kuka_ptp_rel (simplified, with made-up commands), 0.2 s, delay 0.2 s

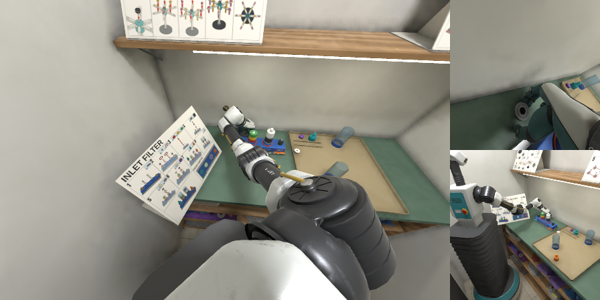R joints 39 23 41 -20 -76 84, 506 -563 15, 0 0 -100, -7 -100 0, 47, tips 15 16 124, 24 79 125, 6 78 125, -10 41 66, -22 39 59. Torso joints 392. Base. Head -38 50. Camera 59 -52 669, 49 -39 -77, -62 -79 1

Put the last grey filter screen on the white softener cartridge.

PTP_REL {A1 0.63, A2 0.21, A3 -1.28, A4 -0.02, A5 0.76, A6 -0.08}
GRIP(50.3)
